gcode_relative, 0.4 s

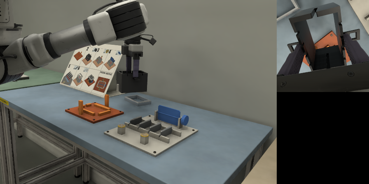R 738 -78 174, 1 0 -100, -54 -84 0, 72. Base. Camera -67 -678 346, 79 56 -25, 58 -81 4

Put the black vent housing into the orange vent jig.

G91 G1 X-30.3 Y28.1 Z0.0 A0.2 B0.0 C-16.0 S61.7
